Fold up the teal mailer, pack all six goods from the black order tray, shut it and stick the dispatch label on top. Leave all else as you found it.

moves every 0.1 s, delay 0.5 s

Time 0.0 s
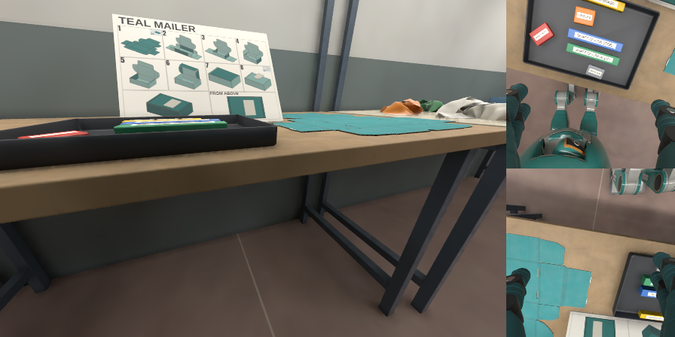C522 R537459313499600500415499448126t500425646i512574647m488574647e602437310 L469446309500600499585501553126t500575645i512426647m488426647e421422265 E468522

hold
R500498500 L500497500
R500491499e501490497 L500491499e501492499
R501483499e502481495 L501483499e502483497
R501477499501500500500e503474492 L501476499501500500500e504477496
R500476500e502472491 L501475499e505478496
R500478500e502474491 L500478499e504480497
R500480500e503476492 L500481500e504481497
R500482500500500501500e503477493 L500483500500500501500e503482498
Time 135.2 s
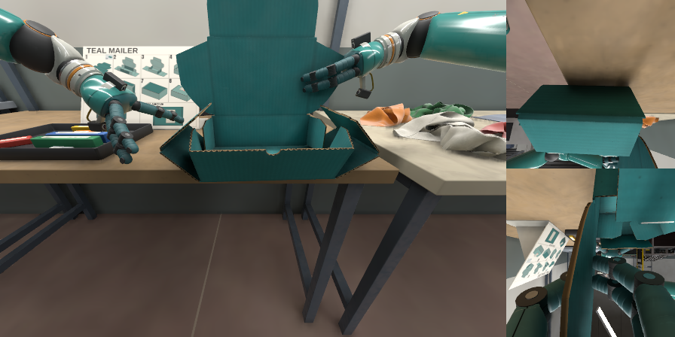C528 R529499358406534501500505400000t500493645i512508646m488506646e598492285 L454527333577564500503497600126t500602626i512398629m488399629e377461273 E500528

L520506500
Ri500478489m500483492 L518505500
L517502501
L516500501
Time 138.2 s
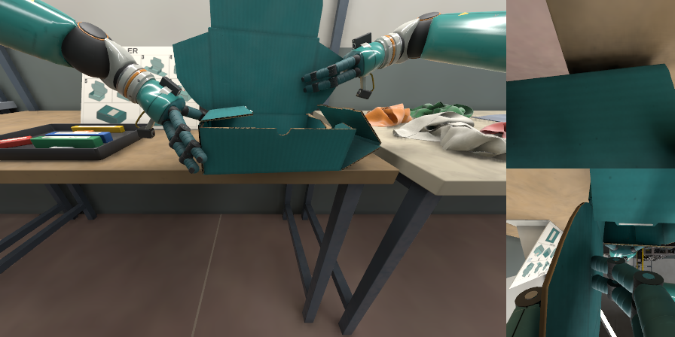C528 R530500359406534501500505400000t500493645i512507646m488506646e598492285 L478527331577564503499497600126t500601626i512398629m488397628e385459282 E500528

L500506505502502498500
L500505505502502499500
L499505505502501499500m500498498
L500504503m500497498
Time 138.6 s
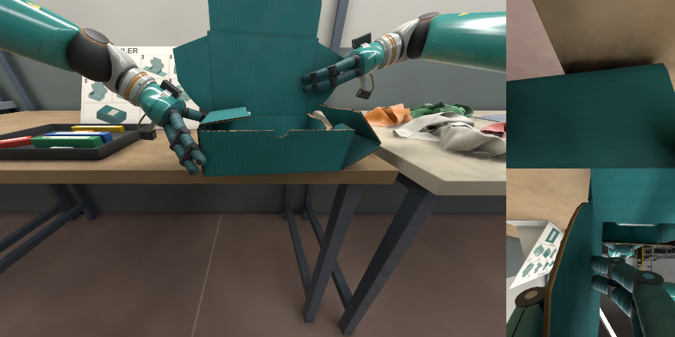C528 R529500359406534501500505400000t500493645i512507646m488506646e598492285 L477529332578563502501495600126t500602625i512398629m488398629e385463282 E500528

L500502501501500500500m500497497
Lm500497498
Lm500498498
Li500501500m500499499
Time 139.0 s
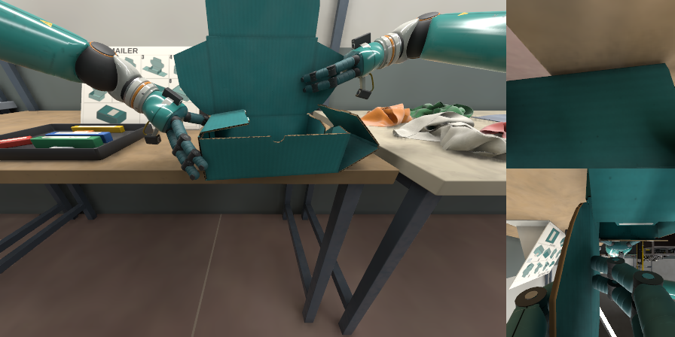C528 R529500359406534502500505400000t500493645i512507646m488507646e598492285 L477531334579561502504491600126t500603625i512398629m488401631e386467283 E500528

L499500500501499501500t500497502i500502501m500503502
L498498500503497502500t500495504i500503502m500504503
L497496500503495503500
L497496501503495503500i500502502m500504503
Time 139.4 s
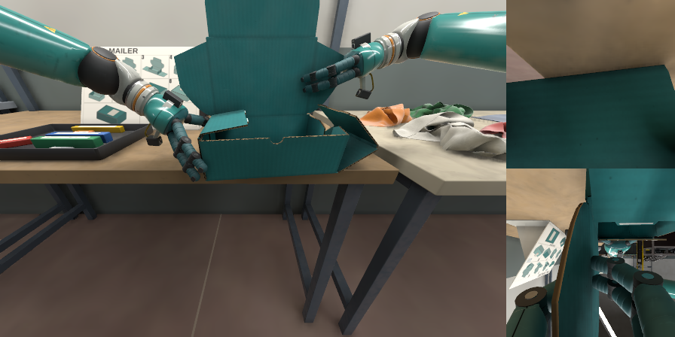C528 R529500359406534502500505400000t500493645i512507646m488507646e598492285 L477532335580560503504490599126t500602625i512398629m488399630e386467283 E500528

L498496500503497502500i500503502m500505504
L498497498503498501500t500497502i500503502m500506504
L498497497
L499497497502499500500m500504503
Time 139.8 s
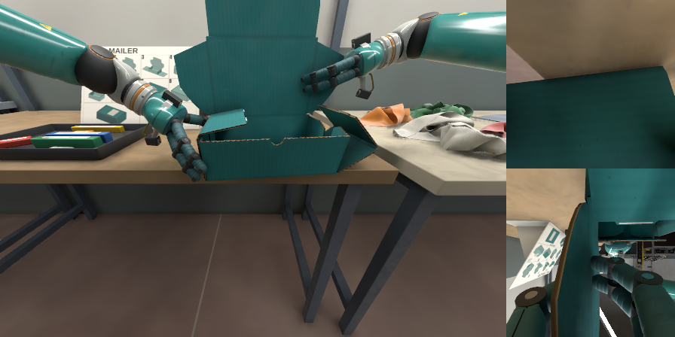C528 R529500359406534502500505400000t500493645i512506646m488507646e598492285 L477532335579562505502488599126t500601627i512400630m488399630e385466282 E500528

L499497498t500498502i500501501
L499497497502500500500
Li500501501
Lm500504502
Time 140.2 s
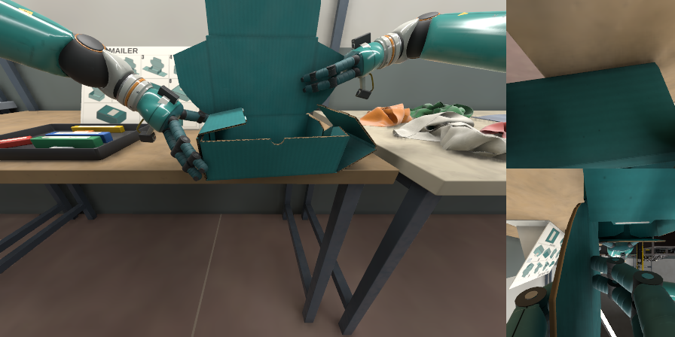C528 R529500359406534501500505400000t500493645i512506646m488507646e597492285 L475530334576564513498483599126t500597629i512403632m488402631e383461280 E500528

Li500501500
Lm500504502
Lt500498501i500501500m500503502
Lt500499501m500501501
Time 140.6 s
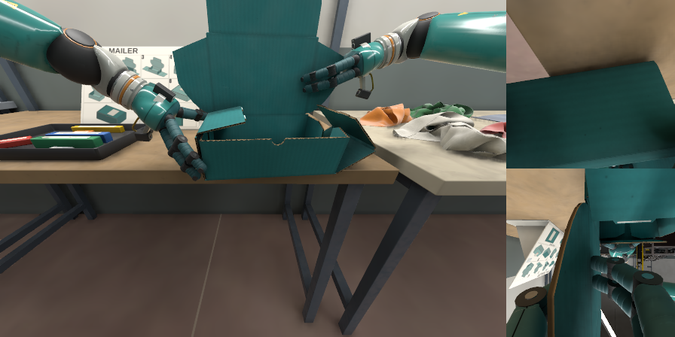C528 R529500359406534501500505400000t500493645i512506646m488507646e597492285 L475529333576563515497481598126t500596630i512404633m488402632e382460279 E500528

Lt500501500i500499500m500499500
Lt500502498i500497498m500497498
Lt500504497i500495498m500496498
Lt500503497m500497498
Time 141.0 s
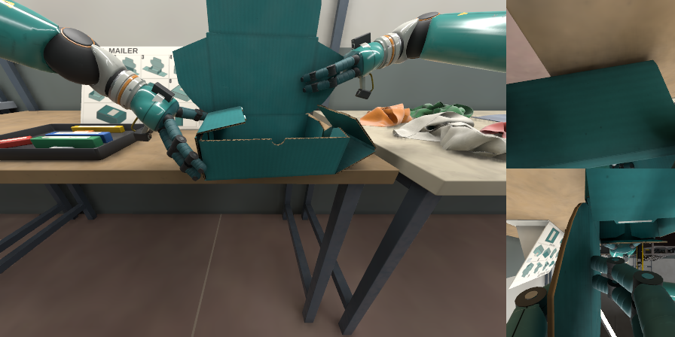C528 R529500359406534501500505400000t500493645i512506646m488507646e597492285 L475529333576563515497481598126t500596631i512406634m488403632e382460279 E500528

Li500498499
Lt500502498
hold
L493499499
L483498498
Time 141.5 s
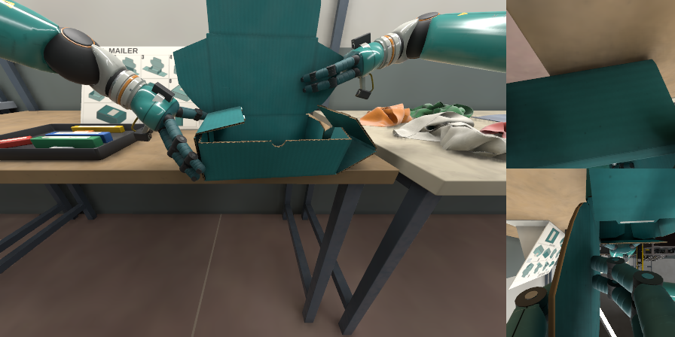C528 R529500359406534501500505400000t500493645i512507646m488507646e597492285 L475529333576563515497480598126t500599628i512400631m488398629e382460279 E500528

L475495497
L470491497t500499501i500499498
L472486489500498498500t500495505i500508504
L477480479501494494500t500494506i500511506
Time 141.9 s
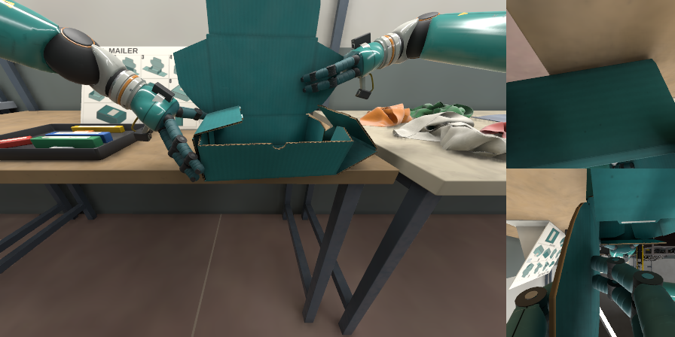C528 R529500359406534501500505400000t500493645i512507646m488507646e597492285 L474529333576563515497480598126t500600627i512401632m488398629e382460279 E500528

L490478470502492491500t500488510i500512508
L503480465503490490500t500487510i500511508
L509484469503491491500t500487510i500513509
L508488476502494492500t500487508i500513508
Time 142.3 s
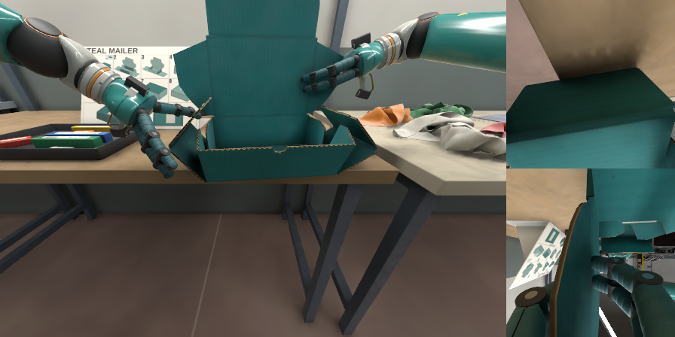C528 R529500359406534501500505400000t500493645i512507646m488507646e597492285 L463526332576563516496480598126t500600627i512401631m488398629e376459273 E500528

L505494486501497495500t500487507i500514506
L502498495t500487504i500514503
hold
Lt500496501i500504500
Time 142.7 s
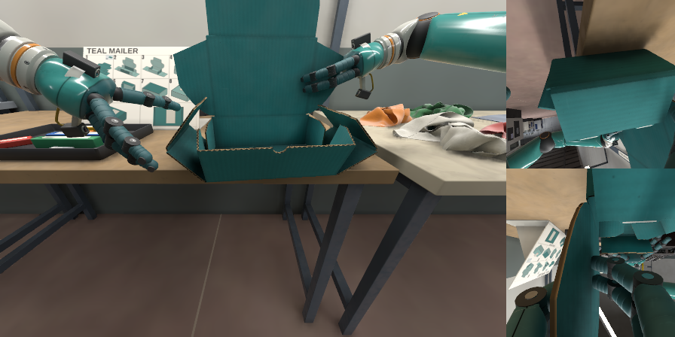C528 R529500359406534501500505400000t500493645i512507646m488507646e597492285 L462516317581551530479478595126t500586639i512416641m488398629e365455254 E500528

Lt500501500i500501500
hold
Lt500499500
Lt500498500
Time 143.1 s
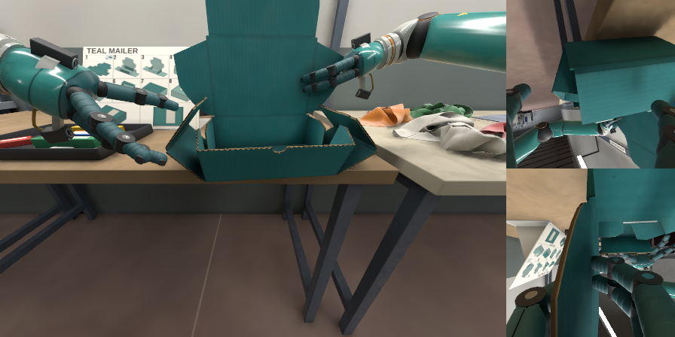C528 R529500359406534501500505400000t500493645i512507646m488507646e597492285 L463514313582547533475478594126t500573645i512431647m488398629e364455251 E500528

Lt500497500
Lt500499500
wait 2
Rt500525485i500480490m500483491
Lt500507499i500502501m500502502
Lt500497502i500511502m500508506
Lt500502500i500500499m500509505
Lt500495500i500498499m500511507
Lm500510506
Lm500510506
Lm500513508
Lm500513508
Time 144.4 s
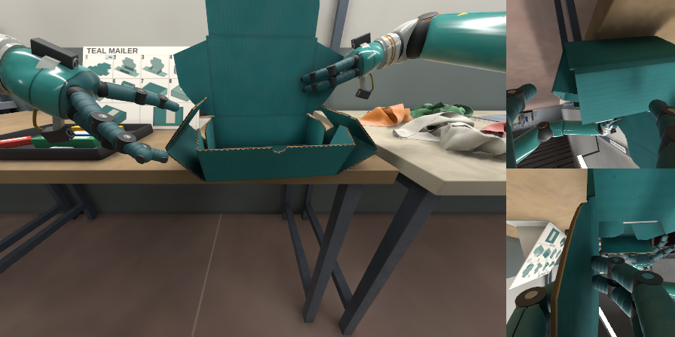C528 R529500359406534501500505400000t500493645i512507646m488507646e597492285 L463514314582547532476478594126t500573646i512436648m488400631e364455251 E500528

Lt500499500m500511506
Lm500511504
Lm500509502
Lt500488503i500511502m500509504
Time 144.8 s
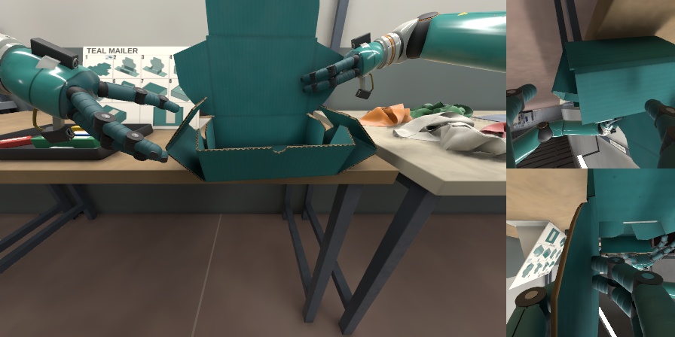C528 R529500359406534501500505400000t500493645i512507646m488507646e597492285 L463514314582547532476478594126t500568646i512435647m488414639e364455251 E500528

Lt500500499i500500499m500503500
L502501500499496499500t500497501i500503501m500504501
R500501500 L506502500498491497500t500496501i500503501m500507501
L510504500498486494500i500504501m500505501
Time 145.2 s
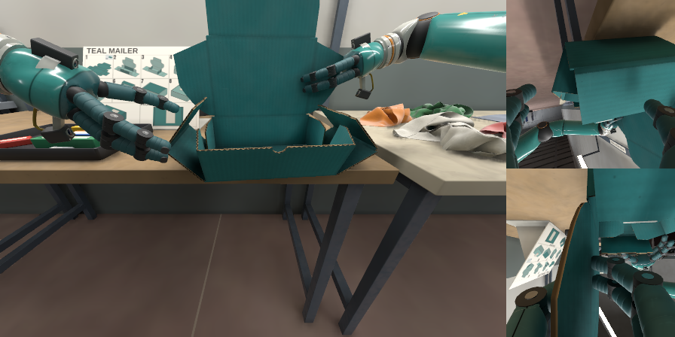C528 R529500359406534501500505400000t500493645i512507646m488507646e597492285 L463514314582547532476478594119t500567646i512435647m488426646e364455251 E500528

R500501500 L512505500497482493500t500499500i500499500m500501500
R500501500 L511505500497482493500t500508498i500493499m500495498e504514509
R500501500 L509504502498485494500t500511498i500491499m500494498
L507506504498490496500
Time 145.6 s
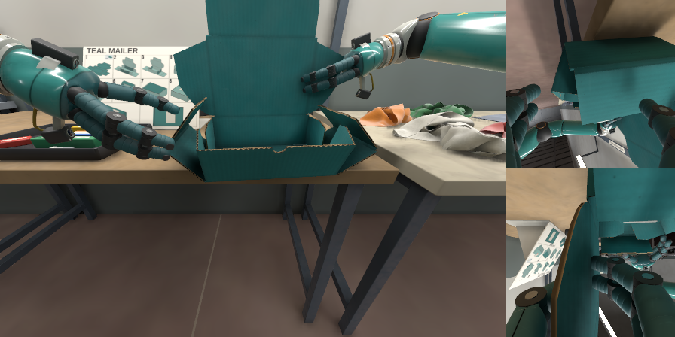C528 R529500359406534501500505400000t500493645i512507646m488507646e597492285 L463514314582547534473479594110t500563646i512438647m488434648e364455251 E500528

R500500500 L506503509t500504499i500496499
L503503512
L502501513500500500500
L501499513
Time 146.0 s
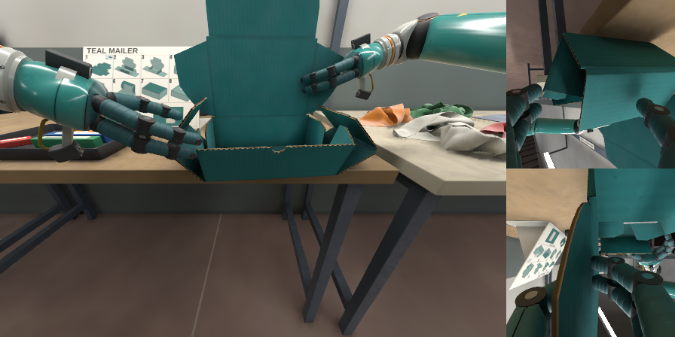C528 R529500359406534501500505400000t500493645i512507646m488507646e598493285 L468516314574541553447487584110t500563647i512437648m488436648e365460255 E500528

L501498512i500501500
L501499509i500502500
hold
hold
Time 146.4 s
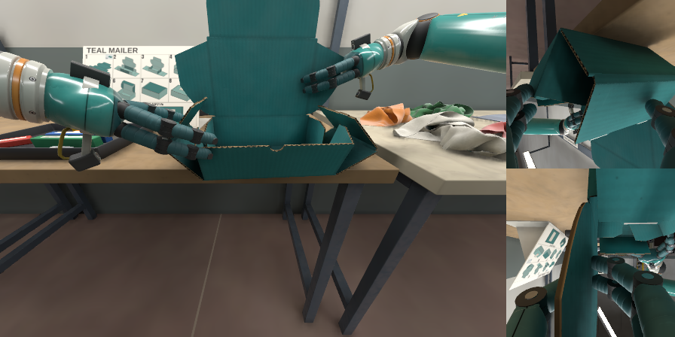C528 R529500359406534502500505400000t500493645i512507646m488507646e598493285 L470518318572540557442489581120t500569646i512431647m488433647e366462258 E500528

hold
L505501500i500502501
L511502500
L515500501
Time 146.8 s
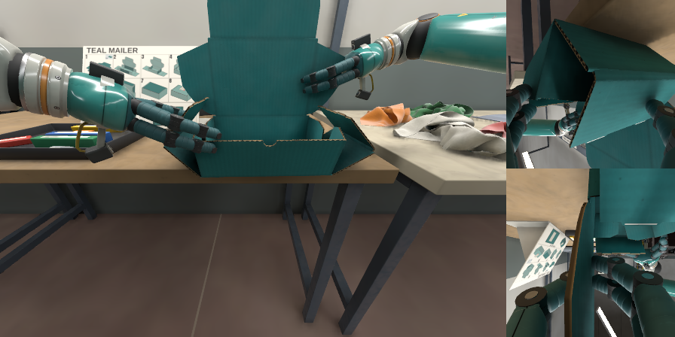C528 R529500359406534502500505400000t500493645i512507646m488507646e598493285 L470517323572540557442489581120t500569646i512431646m488433647e368462261 E500528

L518497501
L519496500
L518498500
L517499501
